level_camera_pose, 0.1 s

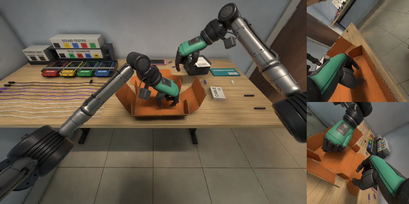R 132 270 475, -1 98 19, -100 -2 3, 11, tips 15 28 125, 15 65 125, 6 44 74, -10 40 66, -22 39 59. L 54 360 342, -3 99 14, -100 -3 -5, 16, tips 15 -25 124, 15 -69 125, 6 -44 74, -10 -40 66, -21 -39 60. Base. Head 0 31. Camera 1196, 0 71 71, 100 0 0
R533567369499598519400498503011t500500500i500500500m500500500r500500500l500500500 L513590336497599514400497495016t500500500i500500500m500500500r500500500l500500500 B500500500 E500500

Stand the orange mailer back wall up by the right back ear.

R533569369499598519400498503011 L513590336497599514400497495017t500501500
